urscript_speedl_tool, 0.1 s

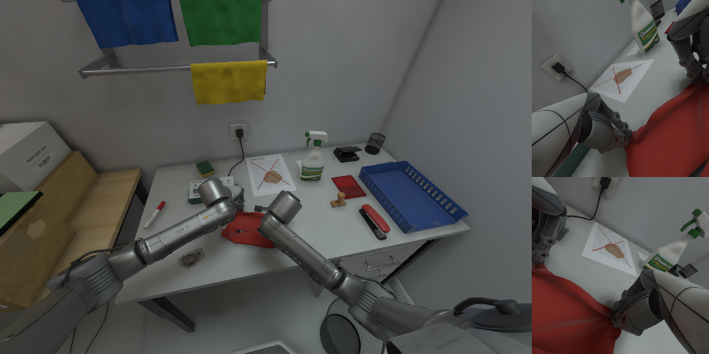R 68 650 460, 0 100 0, 24 0 97, 0, tips 17 42 135, 26 53 135, 6 54 136, -11 51 132. L -114 649 502, 1 100 0, -29 0 -96, 0, tips 17 -45 135, 29 -54 136, 4 -51 135, -12 -51 131. Base. Head -11 43. Camera 1412, 0 68 73, 100 0 0

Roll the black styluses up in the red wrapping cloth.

speedl(in_tool([0.003, 0.067, 0.012, -0.03, 0.04, -0.25]), a=5) # right
rq_move(255) # right
set_thumb([0.000, 0.000, 0.000]) # right
set_index([0.000, 0.000, 0.000]) # right
set_middle([0.000, 0.000, 0.000]) # right
set_ring([0.000, 0.000, 0.000]) # right
speedl(in_tool([-0.001, -0.005, 0.009, 0.04, 0.00, -0.25]), a=5) # left
rq_move(255) # left
set_thumb([0.000, 0.000, 0.000]) # left
set_index([0.000, 0.000, 0.000]) # left
set_middle([0.000, 0.000, 0.000]) # left
set_ring([0.000, 0.000, 0.000]) # left
set_base([0.000, 0.000, 0.00])
set_head([0.00, 0.00])
